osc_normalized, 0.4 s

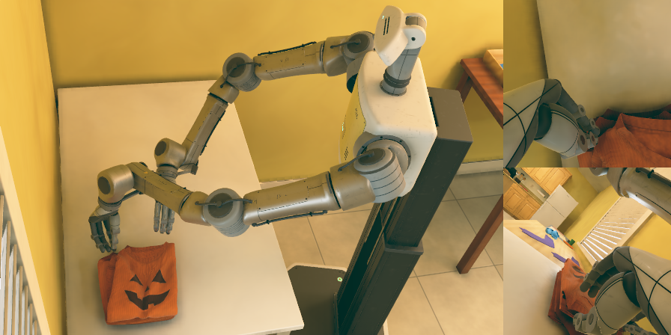R 606 96 868, 3 57 -82, -10 82 56, 32, tips 15 26 134, 24 75 135, 7 75 135, -11 76 132. L 751 181 859, -25 58 -78, -65 50 58, 0, tips 18 -44 134, 26 -54 135, 6 -54 135, -11 -55 132. Base. Camera 473 1230 2365, -6 -69 -72, -99 -5 12

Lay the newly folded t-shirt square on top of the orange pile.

[0.000, 0.000, 0.000, 0.000, 0.000, 0.000, 0.38, 0.000, 0.000, 0.000, 0.000, 0.000, 0.000, 0.000, 0.000, 0.000, 0.000, 0.000, 0.000, -0.019, 0.034, 0.029, -0.058, -0.035, 0.120, 0.79, -0.018, 0.095, 0.013, 0.013, -0.082, 0.013, 0.007, -0.087, 0.012, 0.000, -0.084, 0.006, 0.000, 0.000, 0.000]
